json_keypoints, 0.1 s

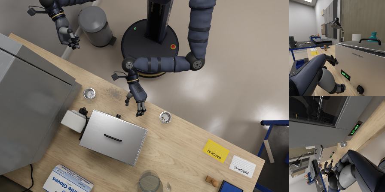R 483 -145 266, 17 98 7, 63 -6 -77, 0, tips 21 44 81, 18 48 125, 6 44 74, -10 40 66, -22 39 60. L 615 184 100, 72 6 -69, -24 -91 -33, 69, tips 15 -6 124, 23 -89 125, 7 -91 125, -10 -40 66, -22 -39 59. Camera 651 264 1112, -12 -6 -99, -45 89 0
{"right": {"points": [462.1, -263.2, 257.2, 476.5, -144.7, 273.4, 489.1, -145.8, 257.9], "thumb": [21.0, 44.2, 80.6], "index": [17.5, 48.0, 124.6], "middle": [6.3, 43.9, 74.1], "ring": [-10.3, 40.1, 65.8], "little": [-22.1, 38.8, 59.9]}, "left": {"points": [528.6, 175.9, 183.0, 603.9, 143.1, 84.9, 625.2, 224.3, 114.4], "thumb": [15.0, -6.2, 124.3], "index": [23.2, -89.2, 125.2], "middle": [6.5, -91.0, 125.2], "ring": [-9.9, -40.3, 65.7], "little": [-21.7, -39.1, 59.4]}}

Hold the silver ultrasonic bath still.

{"right": {"points": [468.8, -229.9, 217.2, 504.5, -118.7, 246.4, 511.8, -117.9, 227.8], "thumb": [21.0, 44.3, 80.6], "index": [16.9, 48.2, 124.7], "middle": [6.4, 43.8, 74.8], "ring": [-9.9, 39.7, 66.6], "little": [-22.0, 38.9, 60.0]}, "left": {"points": [537.4, 247.8, 207.9, 598.4, 194.0, 109.1, 635.2, 271.9, 129.1], "thumb": [15.0, -5.2, 124.4], "index": [23.2, -88.7, 125.2], "middle": [6.5, -88.5, 125.2], "ring": [-9.9, -40.3, 65.9], "little": [-21.2, -39.1, 58.6]}}
